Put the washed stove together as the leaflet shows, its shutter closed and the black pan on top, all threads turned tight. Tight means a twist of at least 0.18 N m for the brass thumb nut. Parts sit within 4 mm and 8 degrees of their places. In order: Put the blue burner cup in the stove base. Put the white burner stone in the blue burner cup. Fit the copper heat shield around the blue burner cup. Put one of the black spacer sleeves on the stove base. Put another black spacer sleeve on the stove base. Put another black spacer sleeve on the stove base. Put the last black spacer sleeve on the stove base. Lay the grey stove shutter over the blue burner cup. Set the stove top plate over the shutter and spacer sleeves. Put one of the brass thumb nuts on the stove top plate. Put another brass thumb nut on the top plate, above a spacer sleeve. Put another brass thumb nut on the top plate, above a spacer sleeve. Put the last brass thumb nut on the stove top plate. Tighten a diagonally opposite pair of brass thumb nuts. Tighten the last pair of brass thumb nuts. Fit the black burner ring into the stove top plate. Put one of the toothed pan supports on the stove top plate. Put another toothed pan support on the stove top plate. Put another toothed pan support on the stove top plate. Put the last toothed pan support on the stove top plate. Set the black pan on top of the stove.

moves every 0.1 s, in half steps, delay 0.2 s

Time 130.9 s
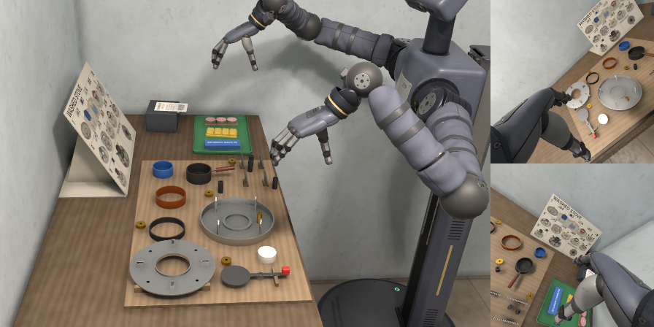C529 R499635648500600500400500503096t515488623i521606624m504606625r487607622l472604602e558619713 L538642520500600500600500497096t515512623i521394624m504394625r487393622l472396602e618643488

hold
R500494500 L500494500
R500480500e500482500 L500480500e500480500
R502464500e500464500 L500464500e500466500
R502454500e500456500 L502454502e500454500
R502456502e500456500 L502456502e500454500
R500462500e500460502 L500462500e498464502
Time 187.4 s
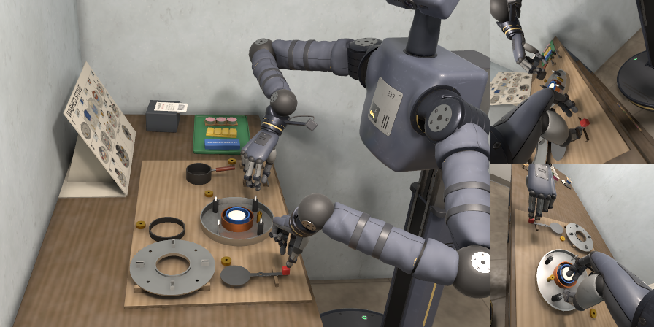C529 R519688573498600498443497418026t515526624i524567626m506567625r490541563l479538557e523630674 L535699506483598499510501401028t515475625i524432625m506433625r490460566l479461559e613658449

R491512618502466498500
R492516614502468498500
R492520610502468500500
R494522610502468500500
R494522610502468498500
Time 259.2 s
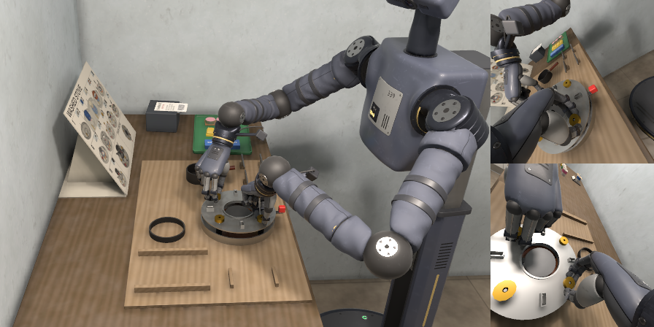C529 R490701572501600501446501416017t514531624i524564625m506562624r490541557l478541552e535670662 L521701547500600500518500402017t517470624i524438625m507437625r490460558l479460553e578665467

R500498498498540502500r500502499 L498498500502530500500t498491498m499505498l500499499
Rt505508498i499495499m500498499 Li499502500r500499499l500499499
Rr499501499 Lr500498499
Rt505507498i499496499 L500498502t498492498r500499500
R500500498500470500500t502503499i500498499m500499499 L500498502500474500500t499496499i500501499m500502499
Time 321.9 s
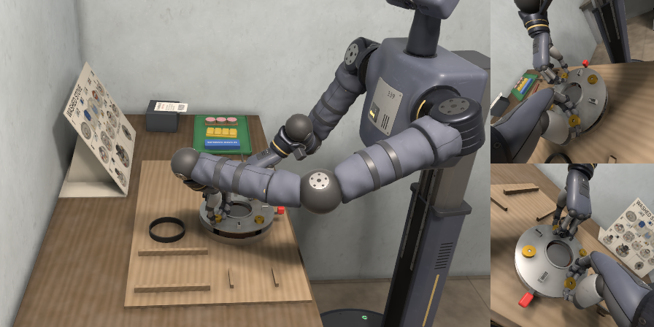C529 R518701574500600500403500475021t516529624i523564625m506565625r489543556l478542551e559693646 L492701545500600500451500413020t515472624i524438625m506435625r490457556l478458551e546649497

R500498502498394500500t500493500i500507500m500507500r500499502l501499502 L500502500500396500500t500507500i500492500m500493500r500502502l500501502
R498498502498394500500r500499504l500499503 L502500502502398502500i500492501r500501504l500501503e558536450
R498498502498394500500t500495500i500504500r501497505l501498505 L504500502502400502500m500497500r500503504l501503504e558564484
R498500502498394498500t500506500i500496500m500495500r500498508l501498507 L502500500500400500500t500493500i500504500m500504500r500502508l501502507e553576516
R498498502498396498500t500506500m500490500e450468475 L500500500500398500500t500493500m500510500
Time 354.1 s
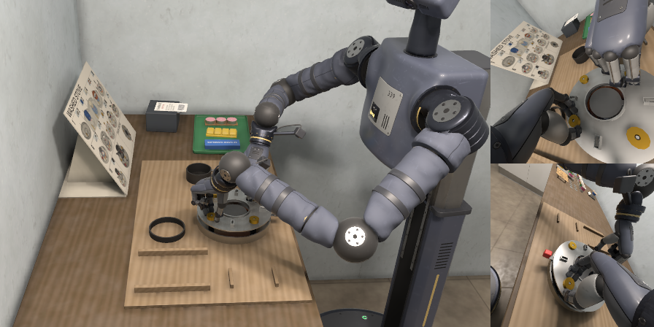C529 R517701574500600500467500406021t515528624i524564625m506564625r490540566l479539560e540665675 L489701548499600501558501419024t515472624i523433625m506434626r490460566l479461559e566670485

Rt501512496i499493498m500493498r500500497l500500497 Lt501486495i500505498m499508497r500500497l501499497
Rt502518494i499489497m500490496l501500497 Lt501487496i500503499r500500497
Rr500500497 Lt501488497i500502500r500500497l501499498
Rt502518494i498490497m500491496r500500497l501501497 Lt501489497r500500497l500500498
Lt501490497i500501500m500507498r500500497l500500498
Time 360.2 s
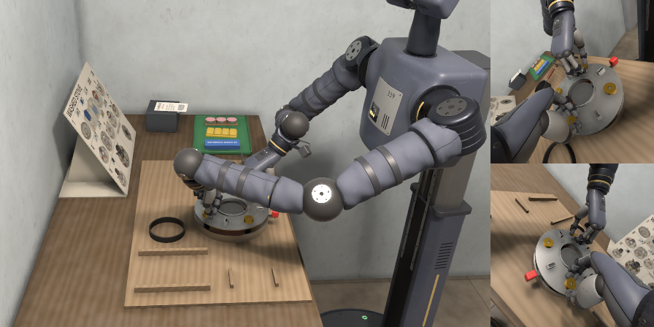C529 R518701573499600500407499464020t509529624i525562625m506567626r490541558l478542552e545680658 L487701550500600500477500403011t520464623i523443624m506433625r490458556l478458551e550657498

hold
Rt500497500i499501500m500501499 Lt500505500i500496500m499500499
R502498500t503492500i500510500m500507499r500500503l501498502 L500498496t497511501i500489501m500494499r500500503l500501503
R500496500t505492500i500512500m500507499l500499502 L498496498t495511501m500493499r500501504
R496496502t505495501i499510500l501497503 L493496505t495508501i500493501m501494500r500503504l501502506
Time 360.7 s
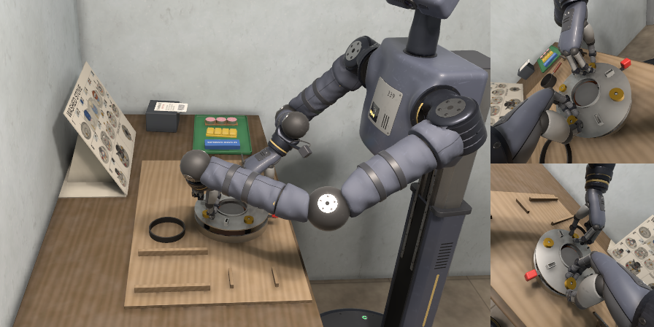C529 R518701573500600500407500463020t508529624i525562625m506568626r490541558l478542552e545680658 L487701550500600501486501401015t522466623i524439624m506433625r490458556l478458551e552659496

R494498503t504504501i499496500m500497500r500500506l501499506 L489498511t495498501i500502500m501501501r500502507l501502506
R496500504i499494500m500489500 L491500509i500504500m501510501
Rt501506500i500495500 Lt499495500i500504500
Rt500504500i500495500m500496500l500500501 Lt499500500i500504500m500505500
R500500500t500503499i500499500 Lt500497499i499500500m500499500
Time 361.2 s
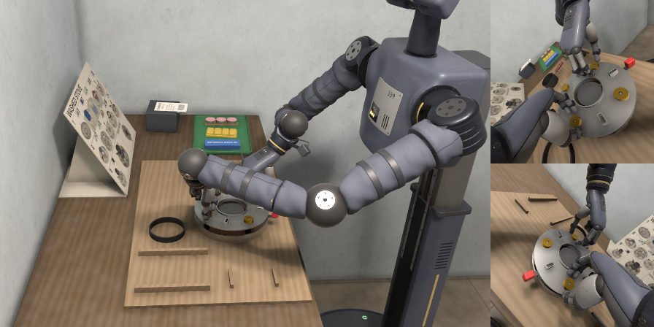C529 R517700573500600500407500463028t515526625i524568625m506569625r490540565l479539559e544680659 L485700551500600500486500401028t515474624i524432625m507430625r490460564l479461559e550658498

Rt501508498i499497499m500499499r500500499l500500499 L500500500t500492498i499501499m499501499r500499499l500499499
Rt501509498i499497499m500497499r500500497l501500497 Lt501486497i499504499m499504498r500500497l501500497
Rt501507498i500498499m500498499 Lt501483495i499506498m499506497r500500497l501500497
Rt501508498r500500497l501500497 L500498502m500505498r500500497l501500497
Rt501510497i500497499m500497499r500500497 Lt501485496i500505499m500506498r500500497
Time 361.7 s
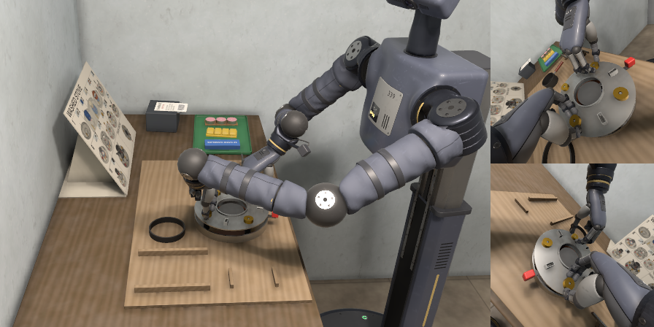C529 R517701573500600500407500463020t515530624i523565625m506564625r490540564l479539558e545680659 L485701551500600500486500401020t515471624i523436624m506436624r490460564l479461558e550658498

Rt501511497i500496499r500500497l500500498 Lr500500497l500500498
R500500500t501513496i499495499m500496498r500500497l500500498 Lm500507498r500500497l500500498
Rt501514496m500495498l500500498 L500500502r500499497l500499498
Rt502515495i499494498r500501497l500501498 Lm500506498l500499498
Rt502516495i499493498m500494498 L502500502
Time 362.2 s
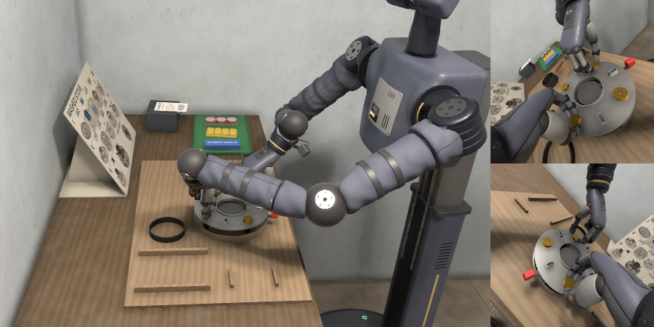C529 R517701573500600500407500463019t515531624i524564625m506564624r491540560l479539554e545680659 L485701551500600500486500401018t515470624i524437624m506436624r490460559l479461554e550658498

R500502500l500501499 L504500498t501486496i499504499r499499499l500499499
Rr499501499l500501499 L509502495t501487496m500505498l500499499
R500500502 L513502489r500499499
L520500482r500499499l500499499
R500500502r500501499l500501499 L524500478m500506498
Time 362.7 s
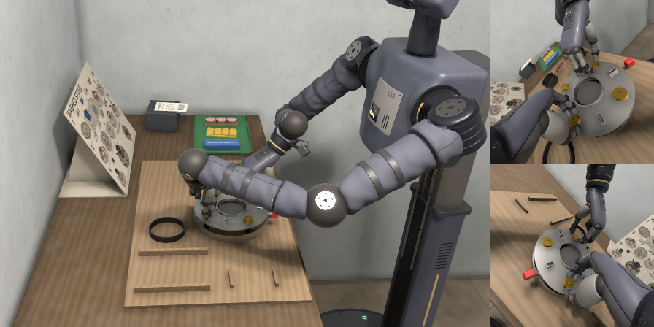C529 R517701573500600500407500463018t515531624i523564624m507563624r490541557l479540552e545680659 L486701550500600501486500401018t515470624i523437624m506436624r490459557l478459552e551658498

R500500502 L526502479
R500500504500500500500 L526502481
R500500504t504515496i499495499r500501500 L524500482
L520500486
L515502490
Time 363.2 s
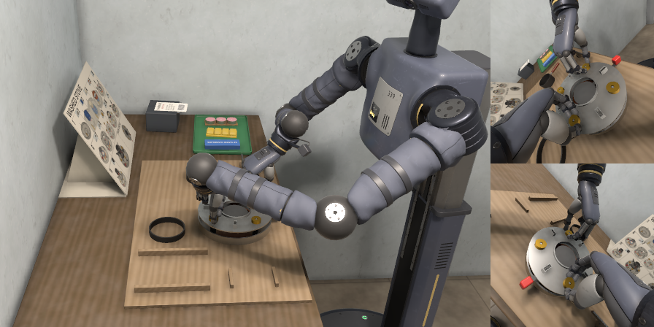C529 R518701574500600500407500463017t513531624i523563624m507563624r490542556l478542551e545680660 L491701545500600501486500401018t516469624i523437625m505436624r490458556l478458551e555661491

Rt505514496m499496499 Lt498488496r500499500
Rt506513496i499496499
Rt506513497
Rt506512497m500497499 Lt497487497m501507498
Rt504510498i500497499 Lt497490497m501505498
R500502498t501504499i500499500m500499500 L502500502t499496499i500501500m500502500
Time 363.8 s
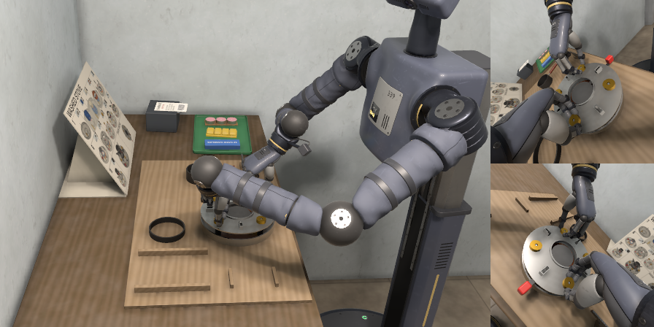C529 R518701574500600500407500463018t514530624i523564625m506563624r490543556l478542551e545680660 L493701543500600501486501401017t517469624i523437625m505436625r490457556l478458551e557662488

R502502496t500501500 L499500506498498500500t500501500i500499500m500499500
L500500504498472500500t500502500i500498500m500498500
Ri500499500m500499500 L500500502500444500500t500502500i500496500m500496500e534520465
L500500500500430500500t500502499i500495500m500495500
L502500500500430500500t498500500i500501501m501502501r500503510l501503509
L502500500502454500500t498501501
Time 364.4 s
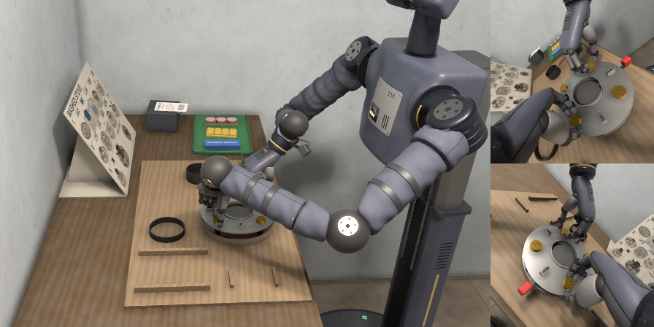C529 R518701574500600500407500463020t512529624i524564625m506563625r490543556l478542551e545680660 L493701544500600499515499401025t517473624i523434625m505433625r490457556l478458551e561665485

Rt501503499m500499499 L500500500i500504500m501504500
Rt502503499i499499499m500498499 L498500498500496500500t499498500i500501500
Rt502504499i499498499 Lt500489497i500505498m500505498r500499499l500500499
Rm500498499 Lt501481495i499509498m499509497r500500497l500500497
Lt502476492i499511497m499512496l501500497
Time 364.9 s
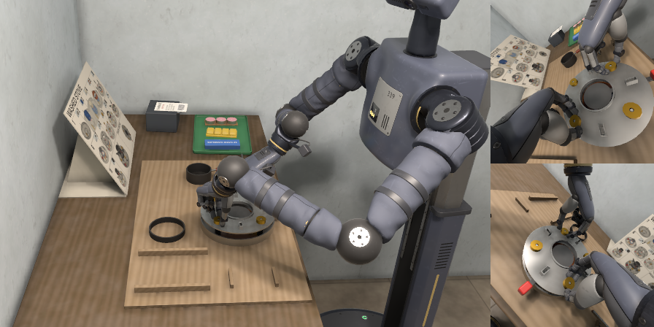C529 R518701574500600500407500463020t512529624i523564625m506563625r490543556l478542551e545680660 L493701544500600500542500409022t515473625i523436625m507435625r490460566l479461560e567668481

Lt502478492m499512495r500500497l501499497
Rt503504499i500501500m500499500r500497510l501497509 L500500500t502478492i498510497m499513495r500500497
Rt503507499i500499500m500498500r500497508l501498507 Lt502479493i498509497m500512495r500500497l500500498
Rt503509498i500497499m500497499r500500502l500500502 Lt502481493r500500497l500500498
Ri500496499r500500497l501500498 L500502500t501482494i499508497m500511496l500500498
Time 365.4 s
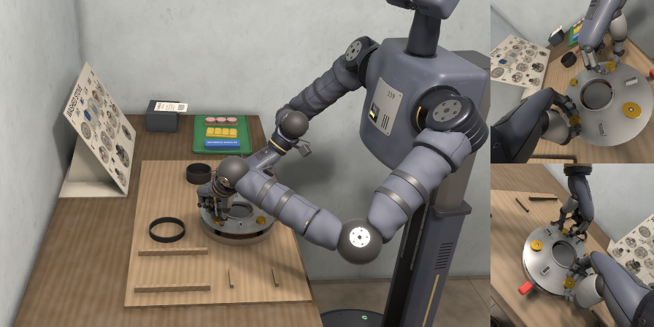C529 R518701574500600500407500463020t513530624i523565625m506564625r490541562l479539556e545680660 L493701544500600500542500409016t515469624i523439625m506437625r490460561l479460555e567668481

Rt503507499r500500497l501501498 L500502500500506500500t501483495i499507498m499510496r500499497l500499498
Ri500497500r500500497l500501498 L500502500500542500500t501484495i499506498m499509496l500499498
Rt502506499i499498500l500500498 L500504500498584500500t501485496m500508497
Rt502504499i499499500m500498500r500501498l500500498 L498504500500606500500t500486496i499506498r500499499l500499499
Rt502503499m500499500 L498502500500610500500t497485496i499507498l500499499
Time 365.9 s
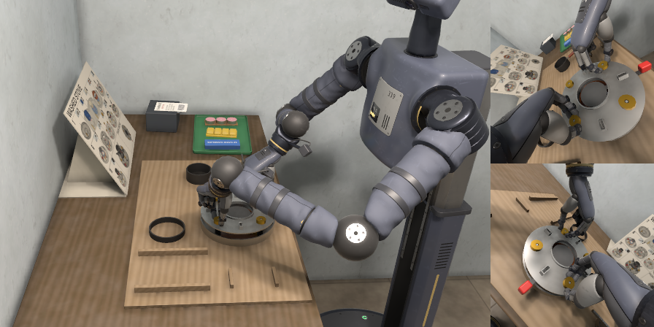C529 R518701574500600500407500463019t513530624i524564625m506564625r490541559l479541554e545680660 L493701544500600500521500402016t517469624i523439625m506438625r490459557l479459552e565667482

Rt502502500r500501501l500500501 L500500500500578500500t493486496r499499499
Ri501500500r500500502l500500502 L500500502500534498500t492489496i499506498m500506498
Rt501502500m500499500r500499503l500499503 L500502500500482500500t496496499i500501500m500503499r500499500
Rm501500500r500499503 L500502500500440500500t503501500i501496501m500501499r501500500
Rt501501500l501500502 L500500498500448500500t503501500m500501499
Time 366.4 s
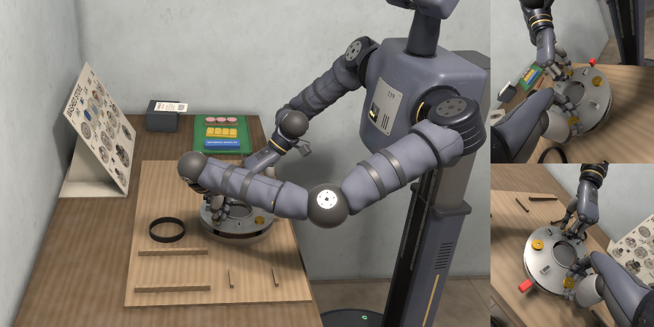C529 R518701574500600500407500463020t513529625i524565625m506564625r490541560l478540554e545680660 L493701544500600500458500409013t519468624i523442624m506437625r490458556l478458551e551656495

Ri499500500r500500502 L500500496500478500500t503501500i500497500
Rm499500500l500500502
Rr500500502 L498502498500498500500i500499500
L498500498t500503500i500497500m499500499
Rt500501500m501500500r499500500l501500500 Lt497509500i500491500m499493499r499500503l500501501
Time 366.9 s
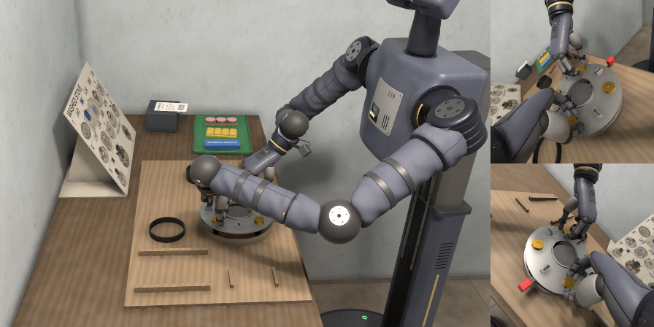C529 R518701574500600500407500463021t514529625i523566625m506565625r490541563l479540558e545680660 L493701544500600500485500401018t523469624i523438625m507435625r491458556l478458551e556661489

R500498500t500499500i500501500r500500499l500500499 L498498498t495509501i500491501m499492500r499501504l501502505
Rt500498500i500502500m501502500l500500499 Lt494506500m500493500r500503505l500501504
Rt500496500i500503500m500504500 Lm500498500r500501506l501502504
Rt500495500i500504500m500505500 Lt497501500i500499500m501501500l501502503
R500498500t501493500i500505500m500506500r500500501l501500501 L502498500r500499503l501501503
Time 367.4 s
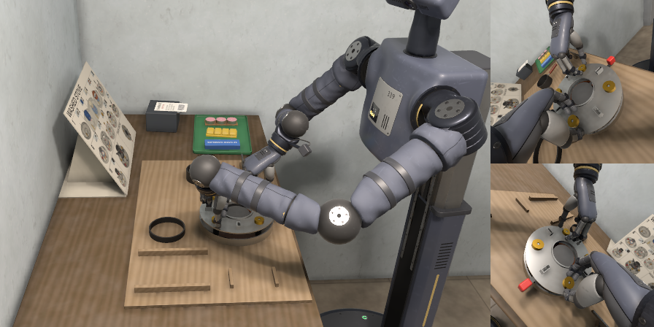C529 R518701574500600500407500463024t514528625i523567626m507566625r490541563l478540557e545680660 L493701544500600500486500401036t517478624i524429626m506426625r490460561l478460555e556661489

R497484506t501495500i500503500r500500502 L500486500500498500500r500500502
R497466514500502500500t501506500i500497500m499497500r500500503l500500502 L496470502500496500500t500502500i500497500m500498501
R493468550500506500500i500494500m499495500 L475472503500476500500t500511500i500489500m500489501l500500501
R488484591500512500500m499495500e521464587 L451486505500448500500t500519500i500481500m500481500
R481496619500514500500t500503499i500499499m500499499e538446617 L439500506500436500500t500524500i500476500m500476500
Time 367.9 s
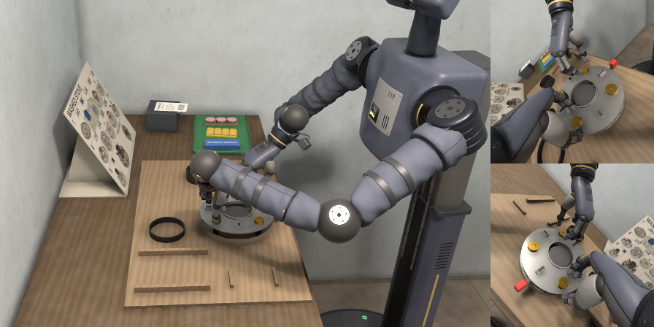C529 R517696577500600500407500464030t515525625i523570626m507570625r491540566l479539559e544679660 L492697544500600500490500401039t515480624i524426626m507426625r490460566l479461559e556660488

R480502627500516500500t501508498i500496499m500496499r500500498l500500499e551430624 L437508507500434502500t500519499i500480499m500480499
R480506627500516500500t500501500i500499500m500499500r499500500l500499500 L435514505500432502500t500512499
R481508625500516500500t500505499i500497500m500497500r500500499l501500499 L435518503500432500500
R481510623500516500500t499496501i500500501m500499501r500500501l501500501 L435520503500432500500
R481510619500514500500 L435518505498432502500
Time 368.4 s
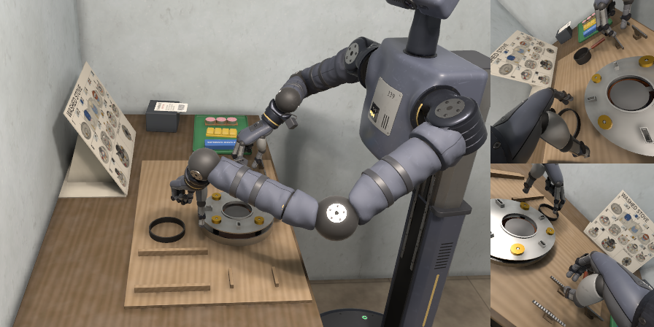C529 R512696610500600499402500478017t515532624i523565625m506565625r490540566l478539559e556663690 L475698545501600500549500413096t515509624i524397625m507397625r490460566l479461559e555661490

R484508597502512500500l500500501 L443518506498440502500
R488506571502510500500 L453516505500452502500
R494504540 L472510501500472502500
L490504499500490502500
hold
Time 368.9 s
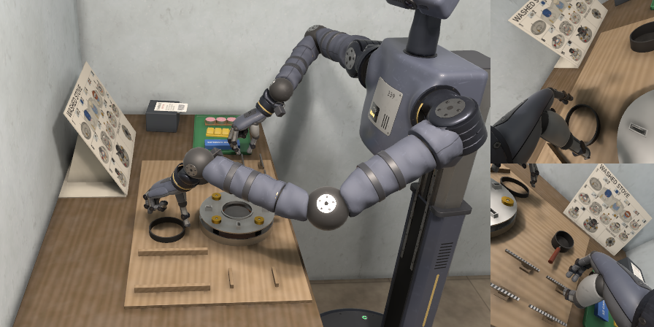C529 R508698636500600500401500489020t514529625i523565626m506564626r490541566l479539560e567628708 L460703547501600501587500450096t515509624i524396625m507397625r490460566l479461559e552661499

hold
L502518498
L502534498t500495500i500506500m500505500
L500538498t500494500m500506500
L500534500t500494500i500505500m500506500
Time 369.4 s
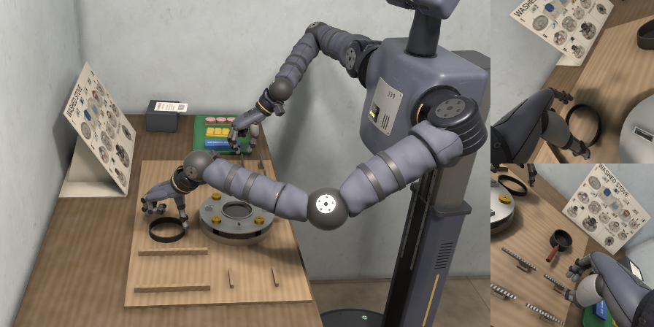C529 R508698636500600500401500489020t514529625i523565626m506564626r490541566l479539560e567626709 L460706546500600500588500452096t515509624i524397625m507397625r490460566l479461559e552661500

L502522500t500495500i500506500m500506500
Lt500493502i500504501m500502501
Lt500488502i500506501m500505501r500499498l500499498
Lt500486502r500500497l501500497
Lt501485501i499507501m500507500r500500497l501500497
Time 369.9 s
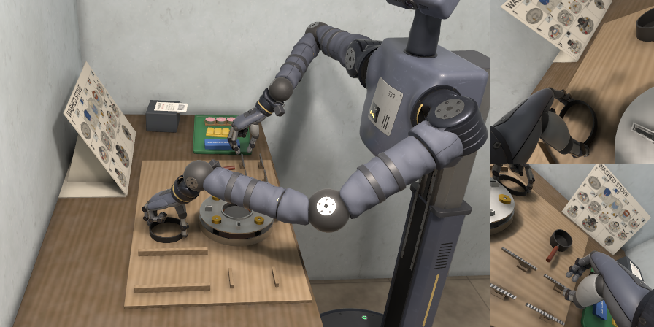C529 R508698636500600500401500489020t514529625i523565626m506564626r490541566l479539560e567626709 L460711546500600500588500452089t515506624i524402625m507402625r490460566l479461559e553664501

Lm500508500r500500497l501500498
Lt501484501i499508501r500500497l500500498
Lt501483502i499509501m500509500r500500497l500500498
L500498500
L502480500r500500497l500499498
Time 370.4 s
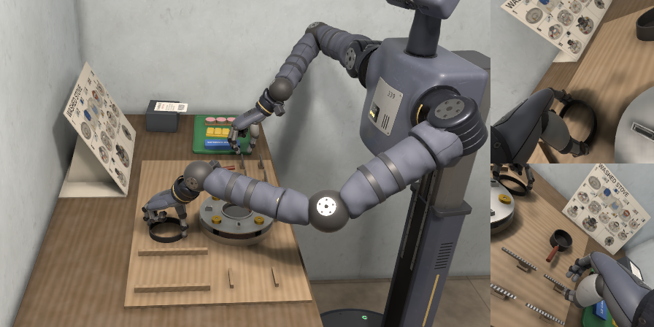C529 R508698636500600500401500489020t514529625i523565626m506564626r490541566l479539560e567626709 L460711546500600500588500452087t515504624i524402625m506402625r490460561l479461555e553664501

L508456501500498500500
L529432507500494500500e506492466
L558422518500490500500m500508500r499499498l500499499
L584432525500486500500
L602450529500484500500
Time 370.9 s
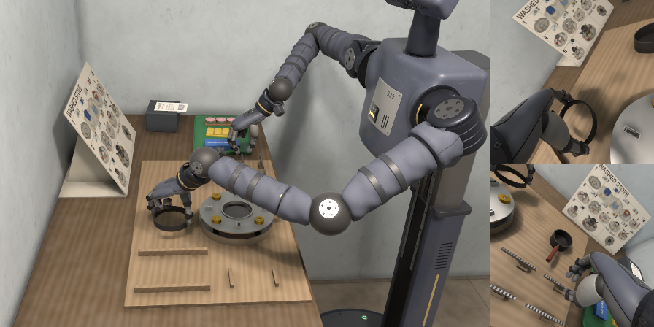C529 R508698636500600500401500489020t514529625i523565626m506564626r490541566l479539560e567626709 L464700547500600500589500455087t516504624i524403625m506402625r491460558l479460552e553663497

L609468532500482498500r500498499l500499499
L611482534500482498500
L607502532500482498500
L598520528500484498500
L566534519500490498500
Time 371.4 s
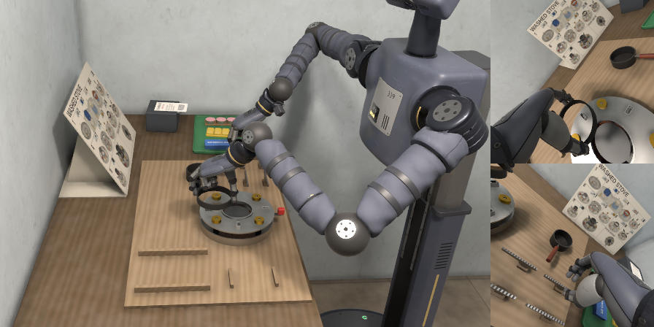C529 R508698636500600500401500489020t514529625i523565626m506564626r490541566l479539560e567626709 L493690556499600501595501470087t516504624i524403625m506402625r490458556l478458551e562670489

R500500500 L531538509
L510526503498498498500
L502510502
L502502502t499483501
hold
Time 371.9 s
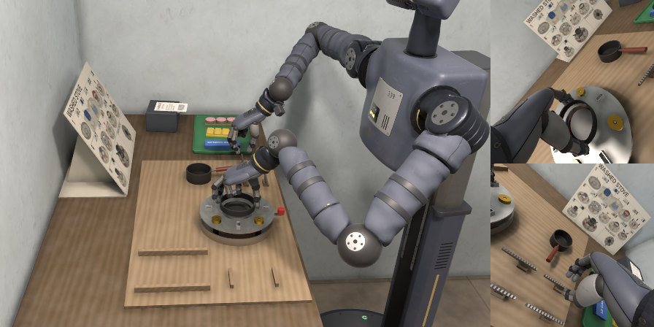C529 R508698636500600500401500489020t514529625i523565626m506564626r490541566l479539560e567626709 L505697559500600500597500477087t516504624i524403625m506402625r490457556l478458551e570677489

R500502500 Lt499481501i499509501m501509500
R500518498 L500502500t500480502i499510502
R502536498500502500500t501505500i500494500m500495500 L500506500m500510500
R502540500t501506500m500494500 L500508502t501480502
R500534500t500506500i500493500m500494500 L500508500
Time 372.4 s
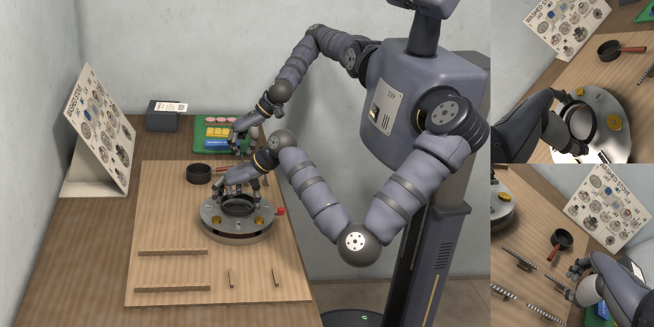C529 R508701636500600500401500489020t514530625i523564626m506564626r490541566l479539560e567627709 L505698559500600500597500477087t515504624i524403625m507402625r490457556l478458551e570677490

R500520500t500505500i500493500m500494500 L500510500
Rt500505500i500493500m500494500 L500514498
R500500500t500505499i500494499m500494499
Rt500502499m500498499 L500502500
Rt501509497i499495498m500497498r500500499l500500499
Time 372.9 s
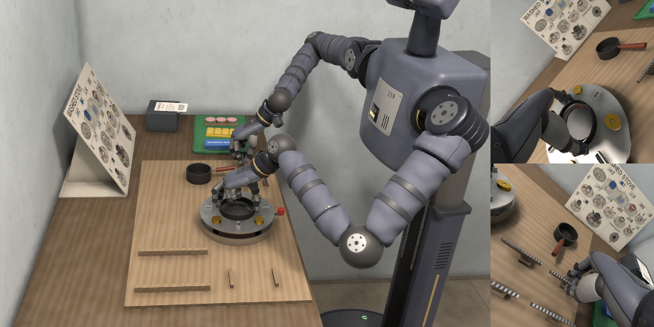C529 R508707636500600500401500490002t515537625i524554627m506554626r490541566l479539560e568634708 L505700559500600500597500476087t515504624i524403625m506402625r490457556l478458551e571678490

Rt502515495i498492497m499494497r500500497l500500497
Rt502519493i497491496m499492496l501500497
Rt502517493r500500497
R500496498t502517493i497490496r500500497l501501498 Lt501485501i499508501m501507500
R500478498500498500500m500491496l500500498 Lt500495501i500503500m500502500
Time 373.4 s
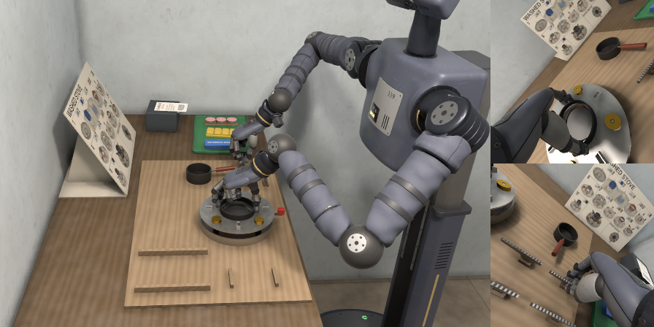C529 R508707636500600500400500490000t515539624i524553626m506553625r490540564l479539557e568634708 L505700559500600500597500476087t515504624i524403625m506402625r490457556l478458551e571678490

R497458490500494500500r500500497l500500498 L500500500t500501500i500499500m500499500
R488448459498476500500r500500497l500500498 Lt500502500i500498500m500498500
R480448423498458500500 L502496498t500502500i500499501m500497500
R472458401498446500500t502517494r500501497l500501498 L502480496t500503500i500499501m500496500e493488491
R467468390498438500500 L503464488500502500500i500497500
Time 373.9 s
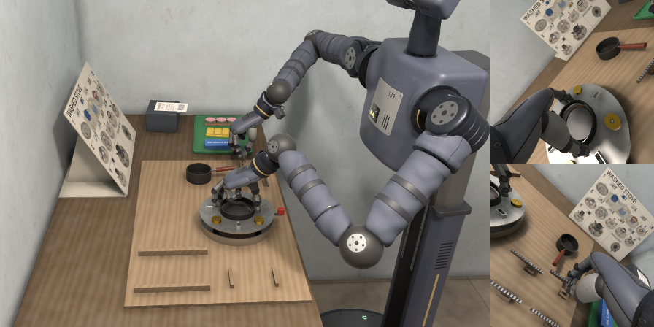C529 R507698630500600499403499477000t515539624i523553626m507553626r491540559l479540554e567632708 L505700559500600500597500476092t515507624i524400625m506400625r490457556l478458551e571678490

R468476384498434500500 L514460461500506500500r500501501l500501501
R468480382498434502500r499501499l500501499 L529460431500510500500r500503503
R469482380498434504500 L538462409500514500500r500502506l501502505
R471484380498434504500 L543466402500516500500l501501504
R468490382496434504500m499491495r500501499 L543468400500516500500r500500503l501502504
